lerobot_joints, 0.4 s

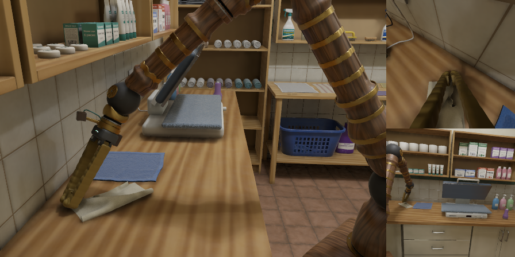R joints -45 28 105 52 31 -86, 589 761 932, 1 58 -82, 100 -1 0, 1. Camera -241 1030 1415, 72 -62 -32, -65 -76 0
{"j1.pos": -45.5, "j2.pos": 28.1, "j3.pos": 104.7, "j4.pos": 51.7, "j5.pos": 30.7, "j6.pos": -85.6, "grip.pos": 1}

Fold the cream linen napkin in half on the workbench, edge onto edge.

{"j1.pos": -45.5, "j2.pos": 28.2, "j3.pos": 104.7, "j4.pos": 51.7, "j5.pos": 30.7, "j6.pos": -85.6, "grip.pos": 20}
